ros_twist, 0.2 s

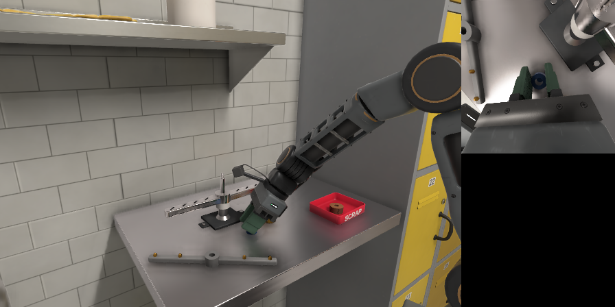R 518 4 25, 41 41 -82, 71 -70 1, 25. Base. Camera 128 520 400, 63 -72 -29, -75 -66 -1

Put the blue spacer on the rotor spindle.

twist: {linear: {x: 0.000, y: -0.001, z: 0.026}, angular: {x: 0.00, y: 0.00, z: 0.00}}
gripper: {position: 0.001}
cmd_vel: {linear: {x: 0.000, y: 0.000}, angular: {z: 0.00}}
